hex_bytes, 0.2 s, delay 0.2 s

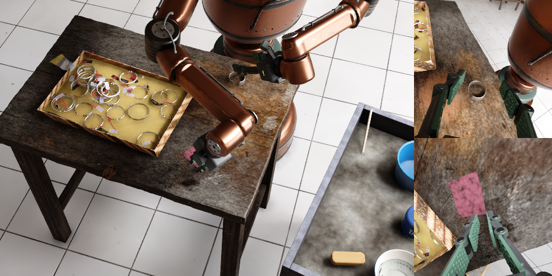R -22 1426 955, -27 91 31, 57 41 -71, 18. L 136 1331 1286, -49 57 66, 80 0 60, 72. Camera 1459, 0 80 59, 100 0 0

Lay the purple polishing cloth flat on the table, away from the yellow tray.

7C27CD6E97897FE805A4780080080080080080079D
